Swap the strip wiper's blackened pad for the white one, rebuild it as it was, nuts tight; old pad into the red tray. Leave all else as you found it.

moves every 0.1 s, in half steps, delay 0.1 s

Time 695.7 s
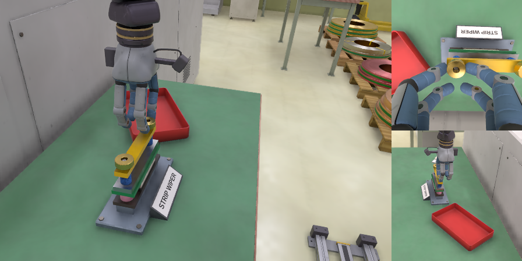C533 R479576376500600500508500400025t518479647i518520646m482513645r482488644e535458324

R504500483500404500500t500508497i502491497m500498499r500502499
R503500488502430500500t500506498i502494498m500501500r500499500
R503500494500460500500t500508498i502492498m500499500r500500499
Rt500509497i502491497m500498499r500501499
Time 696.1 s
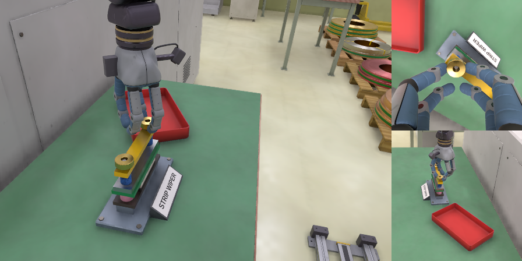C533 R479576373500600500556500417025t519479647i518520646m482513644r482489644e536457322

Rt499510497i502490497m500496499r500503499
Rt499510496i502489496r500504499
Rt500508497i501491497m500498499r500503499
R500500500500506500500t500503499i500497499m500501500r500499500
R498500500500514500500t500499500i500501500m500503500r500497500
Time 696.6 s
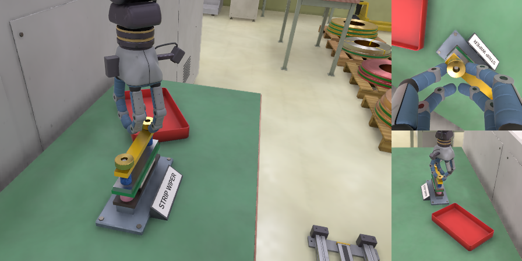C533 R480576373500600500558500418024t519479647i518520646m482509643r482492642e536457322

R496500502500528500500t500499500m500503501r500496501
R497500506500544500500t500499500i500501500m500503501
R497500510500572500500t500499500i500501500m500503501r500497501
R498500514500598500500t500497500i500503500m500504500r500496500
